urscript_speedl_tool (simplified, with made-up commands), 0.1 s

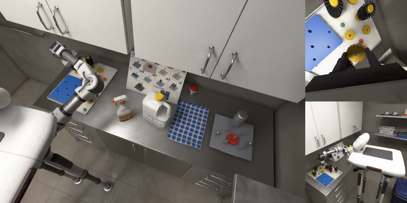R -495 936 879, 24 93 26, 68 -36 64, 54. Base. Camera 1124, 2 85 53, 100 -3 0

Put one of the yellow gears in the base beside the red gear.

speedl(in_tool([-0.129, 0.067, -0.027, -0.19, 0.00, 0.68]), a=5)
rq_move(153)
set_base([0.000, 0.000, 0.00])
